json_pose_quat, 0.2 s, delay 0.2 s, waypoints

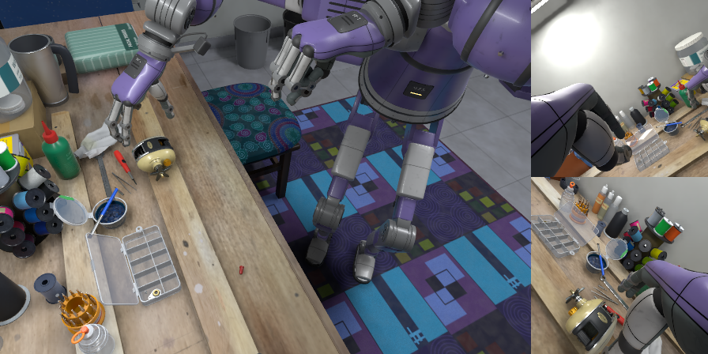R 382 -502 98, 0 0 -100, 92 -39 0, 94, tips 15 -8 124, 24 101 125, 6 101 125, -10 40 66. L 416 -221 280, 27 -33 -90, -60 67 -43, 4, tips 16 -32 123, 16 -59 124, 6 -44 73, -10 -41 65. Camera 821 -125 579, -63 -18 -75, -34 94 6
{"right": {"position": [0.382, -0.502, 0.098], "rotation": [0.002, -0.833, -0.553, 0.001], "gripper": 0.094, "thumb": [0.015, -0.008, 0.124], "index": [0.024, 0.101, 0.125], "middle": [0.006, 0.101, 0.125], "ring": [-0.010, 0.040, 0.066]}, "left": {"position": [0.416, -0.221, 0.280], "rotation": [0.071, -0.348, 0.911, -0.209], "gripper": 0.004, "thumb": [0.016, -0.032, 0.123], "index": [0.016, -0.059, 0.124], "middle": [0.006, -0.044, 0.073], "ring": [-0.010, -0.041, 0.065]}}

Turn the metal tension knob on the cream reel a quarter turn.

{"right": {"position": [0.382, -0.501, 0.080], "rotation": [0.001, -0.831, -0.557, 0.001], "index": [0.024, 0.101, 0.126]}, "left": {"gripper": 0.013, "thumb": [0.015, -0.027, 0.124], "index": [0.015, -0.067, 0.125], "middle": [0.006, -0.043, 0.075], "ring": [-0.010, -0.040, 0.066]}}
